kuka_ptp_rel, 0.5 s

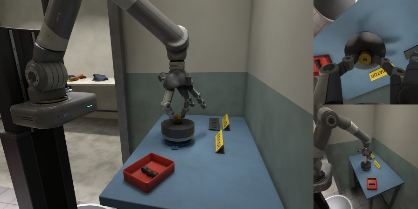R joints -2 25 23 108 -28 57 -48, 541 178 119, 0 0 -100, 44 90 0, 37, tips 0 -32 176, 30 122 159, 0 29 178, -30 124 157. Torso joints 764. Base. Camera 781 -529 361, -41 87 -26, 91 41 -4

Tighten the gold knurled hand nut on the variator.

PTP_REL {A1 9.94, A2 2.72, A3 12.78, A4 0.15, A5 -9.00, A6 1.85, A7 -51.64}
